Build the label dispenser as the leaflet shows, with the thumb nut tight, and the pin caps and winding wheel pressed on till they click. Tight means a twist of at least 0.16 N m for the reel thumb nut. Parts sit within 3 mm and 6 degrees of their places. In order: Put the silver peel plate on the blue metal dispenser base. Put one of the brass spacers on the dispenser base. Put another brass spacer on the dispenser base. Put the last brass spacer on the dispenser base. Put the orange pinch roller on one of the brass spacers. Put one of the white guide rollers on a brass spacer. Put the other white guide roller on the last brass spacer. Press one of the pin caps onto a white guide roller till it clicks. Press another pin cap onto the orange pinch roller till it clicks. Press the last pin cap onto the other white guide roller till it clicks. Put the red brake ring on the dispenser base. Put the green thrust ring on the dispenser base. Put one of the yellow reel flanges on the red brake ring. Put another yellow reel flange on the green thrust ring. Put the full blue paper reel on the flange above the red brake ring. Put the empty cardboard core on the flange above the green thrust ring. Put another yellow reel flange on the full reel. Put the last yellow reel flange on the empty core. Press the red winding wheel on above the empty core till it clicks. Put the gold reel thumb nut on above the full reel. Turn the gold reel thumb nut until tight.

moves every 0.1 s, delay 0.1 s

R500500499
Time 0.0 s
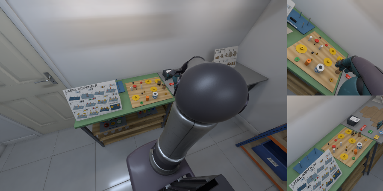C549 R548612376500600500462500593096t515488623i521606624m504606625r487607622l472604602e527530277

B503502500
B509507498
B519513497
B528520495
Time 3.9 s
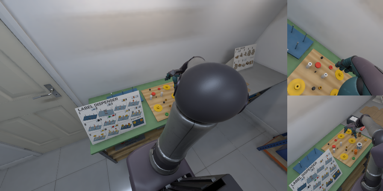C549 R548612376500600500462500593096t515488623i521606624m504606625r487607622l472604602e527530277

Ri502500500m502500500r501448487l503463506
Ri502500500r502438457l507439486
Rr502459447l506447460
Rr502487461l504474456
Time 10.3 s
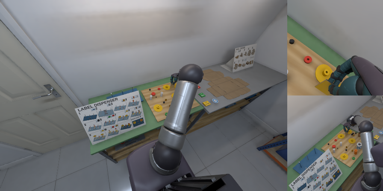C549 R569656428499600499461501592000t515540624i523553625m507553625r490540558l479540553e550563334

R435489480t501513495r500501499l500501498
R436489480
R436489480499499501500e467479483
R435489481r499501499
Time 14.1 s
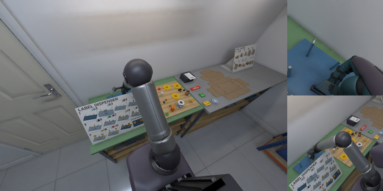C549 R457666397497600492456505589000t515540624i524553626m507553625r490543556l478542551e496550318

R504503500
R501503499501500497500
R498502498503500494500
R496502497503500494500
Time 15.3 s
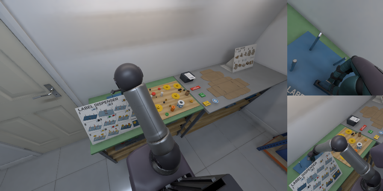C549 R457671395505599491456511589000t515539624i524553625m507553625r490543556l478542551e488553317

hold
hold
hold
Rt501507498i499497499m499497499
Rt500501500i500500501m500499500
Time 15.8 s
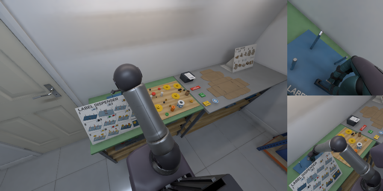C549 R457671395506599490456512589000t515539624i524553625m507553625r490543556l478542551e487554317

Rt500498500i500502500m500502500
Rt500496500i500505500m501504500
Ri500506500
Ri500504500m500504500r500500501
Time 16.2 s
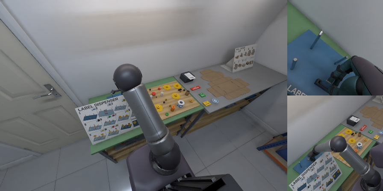C549 R457672395506599490456512589005t515536624i524556626m507555625r490543556l478542551e487554317

Rr500499502l500499501
Rm499502500r500498506l500498505
R501492500t500491500i500509499m499510500r500499504l500499504
R501479500r500497504l501499506
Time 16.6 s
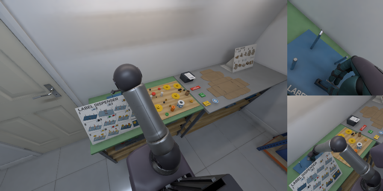C549 R457672395506599489456512589010t515534624i524559626m507559625r490541560l478540554e487554317

R508466500500498501500r500498504
R521460500500496501500l501499504
R539465502500493501500l500500502
R552476503501490501500t500499500r500501501l500500501
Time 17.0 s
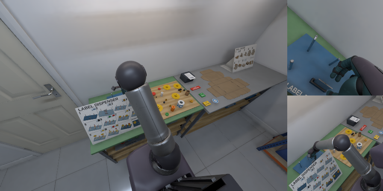C549 R461661395506599490454512588027t515526624i524568625m506568625r490539564l479539559e491549313

R561487503501489502500r500501501e554486508
R564494503501488502500r500501501
R565498503502487502500
R565501503502487502500r500500501
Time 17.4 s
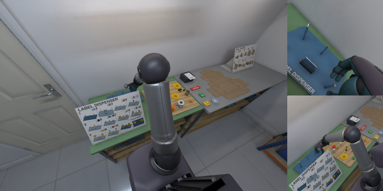C549 R481656396505600492442510581027t515525624i524568625m506568625r490540565l478539559e509544315

R565502503502487502500
R565503503502488502500
R565504503501488502500
R565505503501488502500
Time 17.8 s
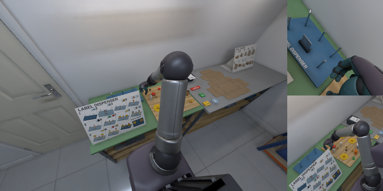C549 R504657398504600495430506571027t515525624i524568625m506568625r490540566l478539559e527544318

R565507503501487502500
R564507503502487502500e534514511
R564508503502488502500
R564509503502488502500
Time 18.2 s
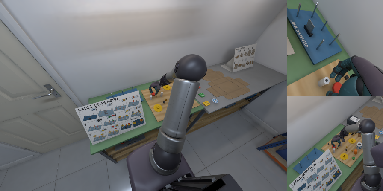C549 R526660399502600497420503559027t515525624i524568625m506568625r490540566l478539559e541548321

R563512502501488501500
R562514502501488501500
R553517502501490501500
R539521501501493501500
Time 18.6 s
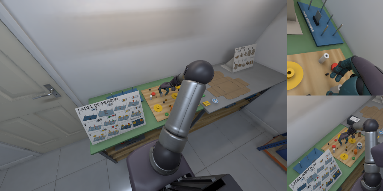C549 R548664401501600499412501547027t515525624i524568625m506568625r490540566l478539559e553555326

R523519500501496501500
hold
hold
hold
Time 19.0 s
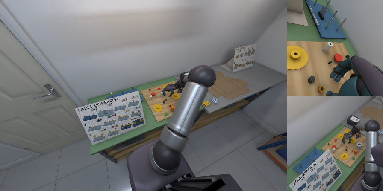C549 R556670401499600500410499543027t515525624i524568625m506568625r490540566l478539559e560562329

hold
hold
R499499499
R498499498
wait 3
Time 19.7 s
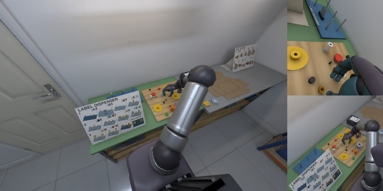C549 R556670401500600500410500543027t515525624i524568625m506568625r490540566l478539559e560562329

hold
R500510499
R501521499
R501531499
R501533499t500503500i500497500m500497500
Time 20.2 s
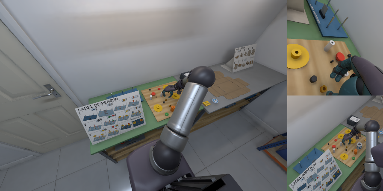C549 R556674401500600500410500543027t515525624i524568625m506568625r490540566l478539559e561564330

R500528498t500504499i499500500m500498499r500500499
R500521498t500502500i500498500m500498500r500501500
R500511499t500502500i499500500
Rt500500501i500498501r500500501
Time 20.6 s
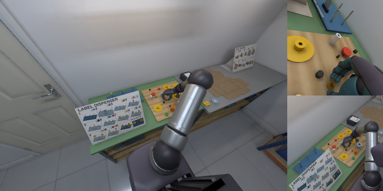C549 R556684401499600500410500543023t515528624i524566625m506566625r490540566l478539559e563570333

Rt500502500i500499500m500499500r500500499
R499499499t500503500i501497500m500496500r500499500
Rt500505500i500495500m500496500
Rm500496500r500500501
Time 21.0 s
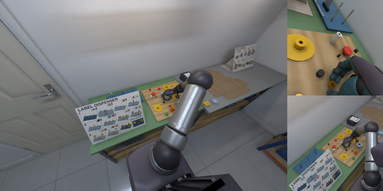C549 R556685401500600500410500543018t515531624i524564625m506563625r490540566l478539559e564571334

Rt500504500i500495500m500496500
Rt500499500i500495500m500495500
Rt500502499i500499499m500499499
Rt500507498i499498499m500499499r500500498l500500499
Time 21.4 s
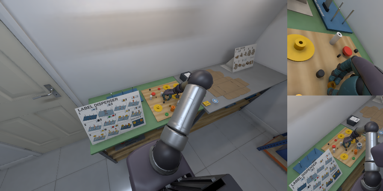C549 R556685401500600500410500543012t515532625i524559626m506559626r490540566l478539559e564571334

Rt501513496i499498498m500498498r500500497l501500497
Ri499496498m500496498r500500497
Ri499495499m500495498r500500497l501501497
R499497499i499494499r500500497
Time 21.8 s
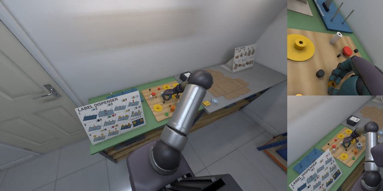C549 R556685401500600500410500543010t515535624i523560625m506561625r490540563l479539557e564571334

R499484499500499499500r500500497l500500498
R496469498500498499500m499494498r500500497l500500498
R487454497500494500500e482474489
R477448495500489500500r500501497l500501498
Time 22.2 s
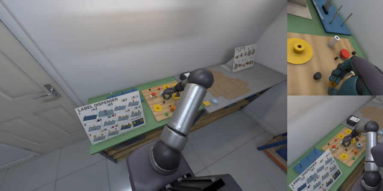C549 R556678401500600500409500541010t515535624i523560625m506560625r490540560l479540554e562568332

R465452494500484500500
R457461492500480500500
R453471491500478500500r499501498l500501498
R452478491499477500500
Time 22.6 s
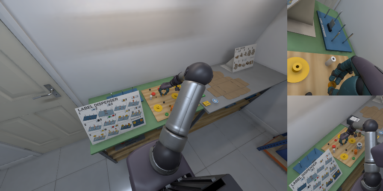C549 R543663399500600501403500522010t515535624i523560625m506560625r490541558l479541552e555559328

R452483492499477500500
R452486492500477500500r500502499
R452488492500477501500
R452489491500477500500
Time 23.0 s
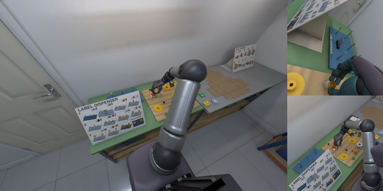C549 R527657396500600500400500494010t515535624i523560625m506560625r490542556l478542551e548556329

R452490492500477500500
R452491492500477500500
R452492492500477500500
R453494491500477500500e475506511
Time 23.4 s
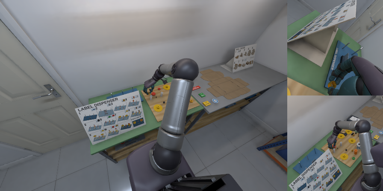C549 R510653394500600501406501467010t515535624i523560625m506560625r490543556l478542551e542556331

R452494491499477500500
R452495491499477500500
R452495492500478501500
R451495492500480501500
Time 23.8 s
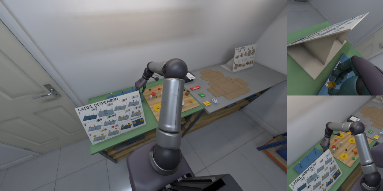C549 R493651391500600500419500441010t515535624i523560625m506560625r490543556l478542551e533558335

R445496491500486500500
R439496490500493500500
R435497488t500509498
R434499488
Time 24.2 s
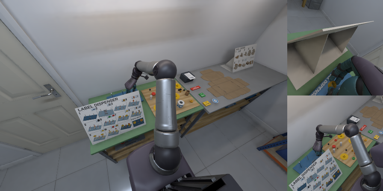C549 R473650388500600500429500429010t515535624i523560625m506560625r490543556l478542551e524561338

R434501489
R434504489
R436511489
R441518490
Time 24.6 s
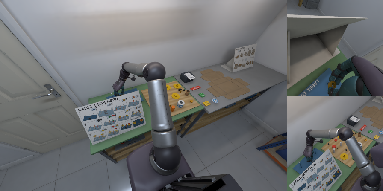C549 R449651384500600500429500429010t515534624i523559625m506560625r490543556l478542551e513565339

R457525492
R474527495
R489519497
hold
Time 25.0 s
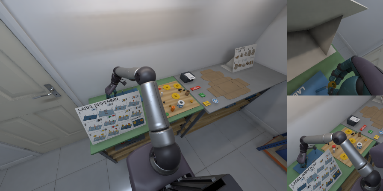C549 R435660382500600500429500429010t515534624i523559625m506560625r490543556l478542551e504572342

hold
hold
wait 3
R502499500e496500499
R503499500
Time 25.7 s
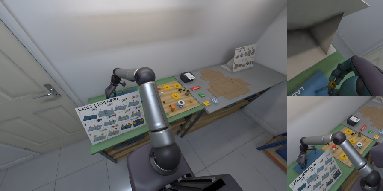C549 R434661382500600500429500430010t515534624i523559625m506560625r490543556l478542551e503573343

hold
hold
hold
R502509499
R503520498500500499500
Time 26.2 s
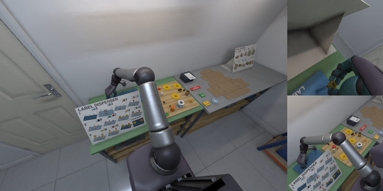C549 R435661382500600500429500430010t515534624i523559625m506560625r490543556l478542551e502573342

R503530498
R502535499
R502537499
R502535499
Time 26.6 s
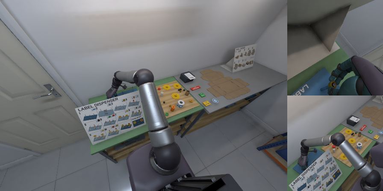C549 R435670382501600500429500430010t515534624i523559625m506560625r490543556l478542551e501577344

R502529499
R502522499
R502513499
hold
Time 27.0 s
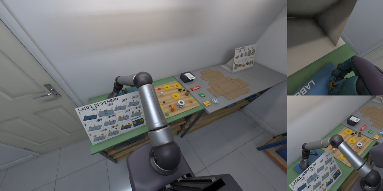C549 R435681382501600500429500430010t514534624i523559625m506560625r490543556l478542551e500583347

Rt502510497
hold
hold
Rt501505499i500498499m500497499
Rt499500500i500499500m500499500
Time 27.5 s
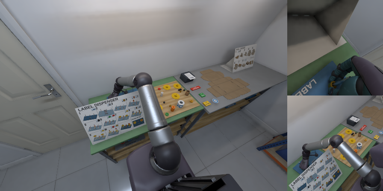C549 R435683382501600500429500430010t514534624i523559625m506560625r490543556l478542551e500584347

Rt500498500i500502500m500502500
Rt500496500i500504500m500504500
Ri500504500
R501499500
